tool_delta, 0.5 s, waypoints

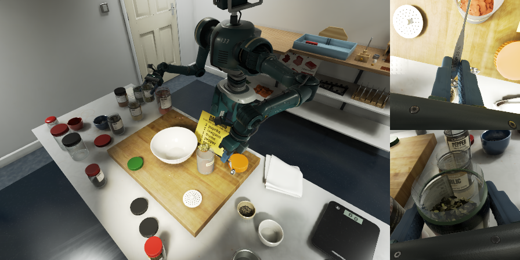R -332 686 1147, -44 34 -83, -88 0 47, 73. L 91 606 516, -29 96 3, 69 18 70, 10. Base. Camera 809, -3 67 75, 100 4 0

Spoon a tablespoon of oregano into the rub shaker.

R448499509500500500490 L501497496571485543490 B500500500
